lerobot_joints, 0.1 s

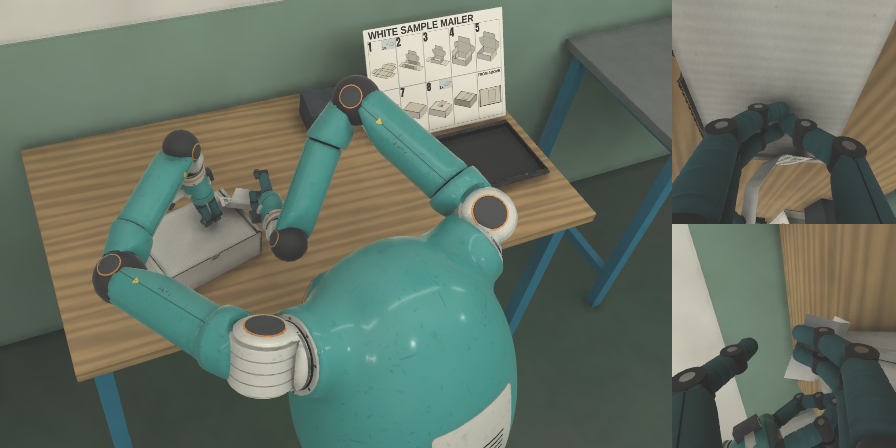R joints 124 22 -117 119 -134 106 153, 499 -58 965, 90 -31 -32, -28 14 -95, 32, tips 0 -34 146, 12 16 146, -12 16 147. L joints 84 37 -53 81 -101 90 59, 544 47 897, 1 -21 -98, 100 4 0, 0, tips 0 4 143, 12 -4 145, -12 -6 146. Torso joints 451. Base. Camera -416 582 2123, 48 -46 -75, -61 -78 10
{"right_j1.pos": 124.4, "right_j2.pos": 21.5, "right_j3.pos": -116.6, "right_j4.pos": 119.0, "right_j5.pos": -134.5, "right_j6.pos": 105.5, "right_j7.pos": 153.3, "right_grip.pos": 26, "right_thumb_x.pos": 0.0, "right_thumb_y.pos": -33.7, "right_thumb_z.pos": 145.6, "right_index_x.pos": 11.5, "right_index_y.pos": 15.7, "right_index_z.pos": 146.4, "right_middle_x.pos": -11.5, "right_middle_y.pos": 15.6, "right_middle_z.pos": 146.6, "left_j1.pos": 83.8, "left_j2.pos": 36.9, "left_j3.pos": -52.9, "left_j4.pos": 81.0, "left_j5.pos": -100.6, "left_j6.pos": 89.9, "left_j7.pos": 59.1, "left_grip.pos": 0, "left_thumb_x.pos": 0.0, "left_thumb_y.pos": 4.2, "left_thumb_z.pos": 143.1, "left_index_x.pos": 11.5, "left_index_y.pos": -3.7, "left_index_z.pos": 145.1, "left_middle_x.pos": -11.5, "left_middle_y.pos": -6.1, "left_middle_z.pos": 146.1, "t1.pos": 451.2, "forward.pos": 0.0, "left.pos": 0.0, "turn_left.pos": 0.0}

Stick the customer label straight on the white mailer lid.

{"right_j1.pos": 122.7, "right_j2.pos": 22.1, "right_j3.pos": -115.0, "right_j4.pos": 118.2, "right_j5.pos": -134.4, "right_j6.pos": 106.0, "right_j7.pos": 159.8, "right_grip.pos": 26, "right_thumb_x.pos": 0.0, "right_thumb_y.pos": -33.9, "right_thumb_z.pos": 145.6, "right_index_x.pos": 11.5, "right_index_y.pos": 15.9, "right_index_z.pos": 146.2, "right_middle_x.pos": -11.5, "right_middle_y.pos": 15.5, "right_middle_z.pos": 146.6, "left_j1.pos": 83.4, "left_j2.pos": 36.8, "left_j3.pos": -53.1, "left_j4.pos": 80.7, "left_j5.pos": -100.8, "left_j6.pos": 89.5, "left_j7.pos": 58.7, "left_grip.pos": 0, "left_thumb_x.pos": 0.0, "left_thumb_y.pos": 4.0, "left_thumb_z.pos": 143.0, "left_index_x.pos": 11.5, "left_index_y.pos": -4.1, "left_index_z.pos": 146.4, "left_middle_x.pos": -11.5, "left_middle_y.pos": -5.7, "left_middle_z.pos": 145.9, "t1.pos": 451.1, "forward.pos": 0.1, "left.pos": -0.1, "turn_left.pos": 0.0}
